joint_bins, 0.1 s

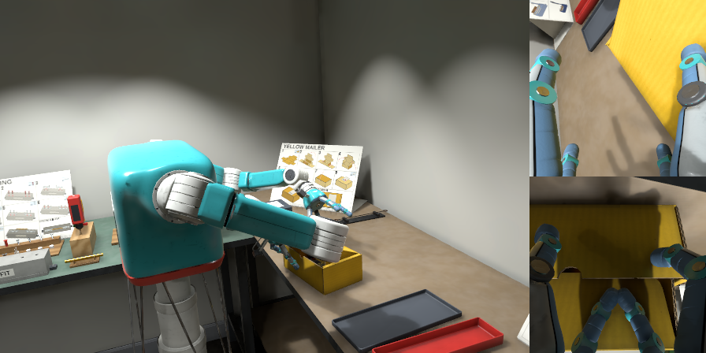R joints 62 31 -82 133 19 -102 53, 377 -69 916, 68 10 -72, 41 77 50, 68, tips 0 -75 122, 48 0 120, 0 6 119, -6 0 120. L joints 55 25 -49 86 80 -50 54, 516 -50 957, 17 -80 -57, -99 -11 -13, 126, tips 0 78 121, 73 0 123, 0 -73 123, -73 0 123. Torso joints 467. Base. Camera -112 -1151 1461, 34 91 -26, 93 -37 -8

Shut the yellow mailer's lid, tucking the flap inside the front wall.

128 125 131 136 134 117 130 134 128 128 128 127 128 127 128 130 130 126 128 130 127 130 127 132 128 128 120 255 128 127 129 128 128 128 128 128 128 128 128 128 128 128 128 128
